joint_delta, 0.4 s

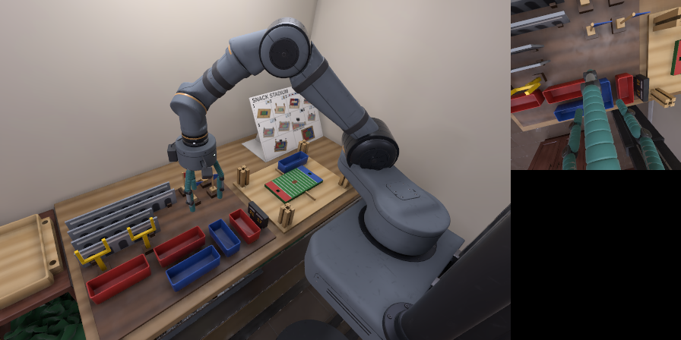R joints 22 -67 42 91 -15 55 0, 495 229 170, -1 -1 -100, 50 -87 1, 89. Torso joints 913. Base. Camera -6 460 719, 59 -51 -63, -61 -79 6

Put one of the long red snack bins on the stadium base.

R358549573338471603559500 T503 B500500500
